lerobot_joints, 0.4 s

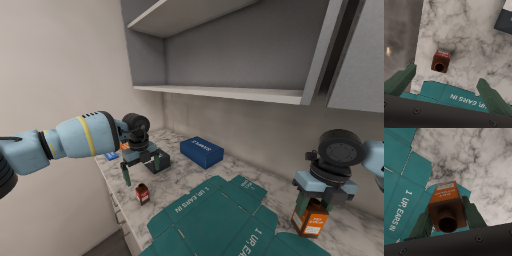R joints 129 64 -94 110 99 -96 52, 461 -339 122, 0 0 -100, -10 -99 0, 48. L joints 129 26 -102 69 -76 90 -91, 612 191 127, 0 0 -100, 74 -67 0, 110. Torso joints 423. Base. Camera 198 0 472, 94 0 -34, 0 -100 0
{"right_j1.pos": 129.1, "right_j2.pos": 64.0, "right_j3.pos": -94.5, "right_j4.pos": 109.7, "right_j5.pos": 98.5, "right_j6.pos": -95.7, "right_j7.pos": 51.9, "right_grip.pos": 43, "left_j1.pos": 129.5, "left_j2.pos": 26.1, "left_j3.pos": -101.8, "left_j4.pos": 68.8, "left_j5.pos": -75.9, "left_j6.pos": 89.9, "left_j7.pos": -91.0, "left_grip.pos": 100, "t1.pos": 422.6, "forward.pos": 0.0, "left.pos": 0.0, "turn_left.pos": 0.0}

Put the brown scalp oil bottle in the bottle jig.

{"right_j1.pos": 128.9, "right_j2.pos": 63.9, "right_j3.pos": -94.4, "right_j4.pos": 110.0, "right_j5.pos": 98.7, "right_j6.pos": -95.6, "right_j7.pos": 52.3, "right_grip.pos": 40, "left_j1.pos": 128.8, "left_j2.pos": 27.9, "left_j3.pos": -102.0, "left_j4.pos": 71.7, "left_j5.pos": -76.7, "left_j6.pos": 88.7, "left_j7.pos": -91.1, "left_grip.pos": 64, "t1.pos": 422.6, "forward.pos": 0.0, "left.pos": 0.0, "turn_left.pos": 0.0}
